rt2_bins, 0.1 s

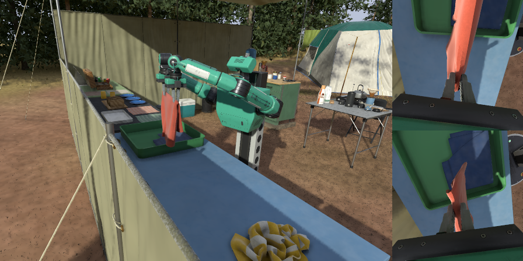R 552 -261 365, 0 0 -100, -91 42 0, 13. L 636 -83 365, 0 1 -100, -91 42 1, 11. Base. Camera 1548 878 670, -71 -62 -34, -67 74 3

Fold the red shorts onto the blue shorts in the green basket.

0 128 128 128 128 128 128 240 128 128 128 128 128 128 243 118 109 123
